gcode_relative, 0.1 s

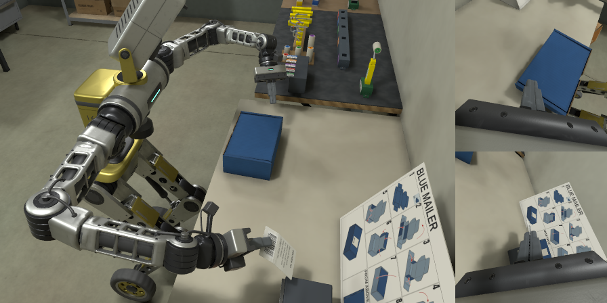R 520 -423 965, 72 56 -41, 56 -11 82, 0. L 467 206 927, 25 -62 -74, -95 -32 -4, 0. Base. Camera 544 -899 1658, -16 73 -66, 98 21 -1

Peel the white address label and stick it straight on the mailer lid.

T1 G91 G1 X-6.0 Y9.7 Z-1.7 A0.9 B-1.1 C-0.5 S0.1
T2 G91 G1 X3.0 Y1.3 Z-0.9 A-1.0 B-0.5 C0.4 S0.0
